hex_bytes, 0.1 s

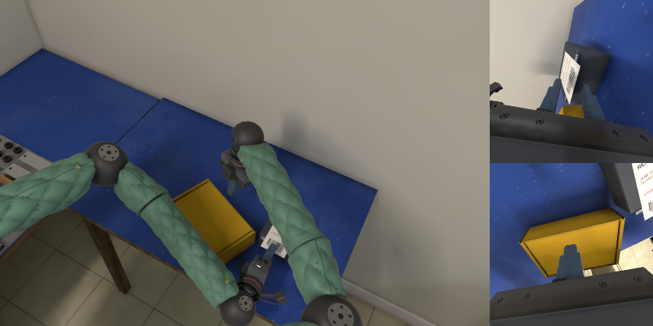R 8 1003 695, -17 98 -13, 61 0 -79, 0. L 124 1071 529, 45 26 85, -13 97 -22, 35. Base. Camera 1154, 4 78 62, 100 -5 0

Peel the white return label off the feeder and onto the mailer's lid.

800800800800800800FFB80480182A800800800AE5800800800
